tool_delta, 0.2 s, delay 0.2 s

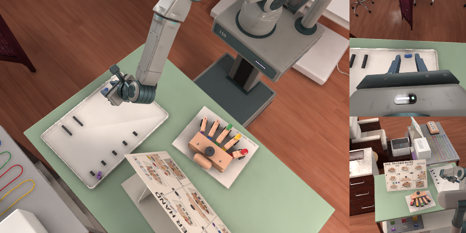R -176 1002 547, -58 69 43, 59 0 80, 39. Base. Camera 1904, 6 91 40, 100 -7 0

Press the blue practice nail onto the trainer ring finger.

R496500535499500499501
